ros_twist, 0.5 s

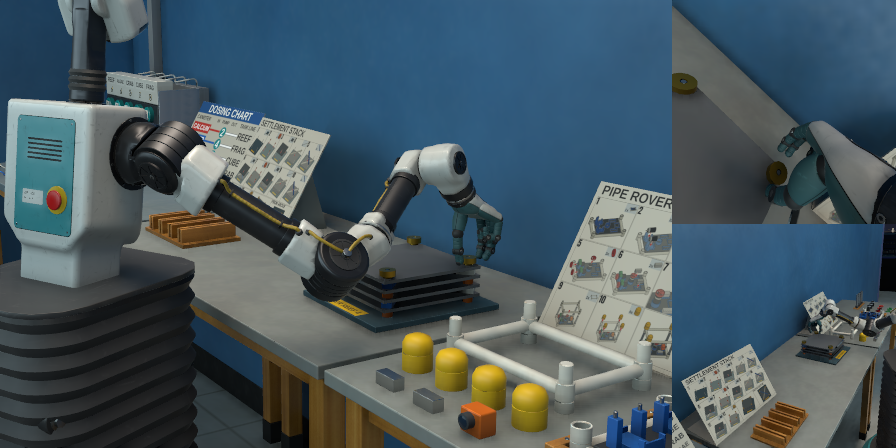R 552 -516 108, 0 0 -100, 95 -30 0, 49, tips 16 12 125, 24 76 126, 6 76 125, -10 40 66, -22 39 59. Base. Camera -1244 -1319 615, 83 52 -22, 53 -85 0

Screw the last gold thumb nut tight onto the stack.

twist: {linear: {x: -0.013, y: 0.006, z: 0.000}, angular: {x: 0.00, y: 0.00, z: 0.00}}
gripper: {position: 0.038}
thumb: {thumb_x: 0.000, thumb_y: 0.000, thumb_z: 0.000}
index: {index_x: 0.001, index_y: -0.021, index_z: 0.000}
middle: {middle_x: 0.000, middle_y: -0.014, middle_z: 0.000}
ring: {ring_x: 0.000, ring_y: 0.000, ring_z: 0.000}
little: {little_x: 0.000, little_y: 0.000, little_z: 0.000}
cmd_vel: {linear: {x: 0.000, y: 0.000}, angular: {z: 0.000}}
